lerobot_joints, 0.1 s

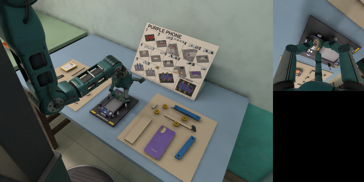R joints 29 -7 105 7 -58 170, 374 -146 42, 0 1 -100, -94 34 0, 34, tips 0 -26 153, 22 13 153, -22 13 152. Torso joints 805. Base. Camera -273 -357 719, 72 15 -68, 26 -96 6
{"j1.pos": 28.7, "j2.pos": -6.8, "j3.pos": 104.5, "j4.pos": 7.3, "j5.pos": -58.4, "j6.pos": 169.9, "grip.pos": 23, "thumb_x.pos": 0.0, "thumb_y.pos": -25.9, "thumb_z.pos": 152.9, "index_x.pos": 21.9, "index_y.pos": 12.6, "index_z.pos": 152.8, "middle_x.pos": -22.0, "middle_y.pos": 12.7, "middle_z.pos": 152.3, "t1.pos": 804.7, "forward.pos": 0.0, "left.pos": 0.0, "turn_left.pos": 0.0}

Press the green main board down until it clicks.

{"j1.pos": 28.7, "j2.pos": -6.8, "j3.pos": 105.3, "j4.pos": 7.2, "j5.pos": -59.2, "j6.pos": 170.0, "grip.pos": 18, "thumb_x.pos": 0.0, "thumb_y.pos": -19.3, "thumb_z.pos": 152.4, "index_x.pos": 16.4, "index_y.pos": 9.1, "index_z.pos": 152.3, "middle_x.pos": -17.5, "middle_y.pos": 10.2, "middle_z.pos": 152.3, "t1.pos": 804.7, "forward.pos": 0.0, "left.pos": 0.0, "turn_left.pos": 0.0}
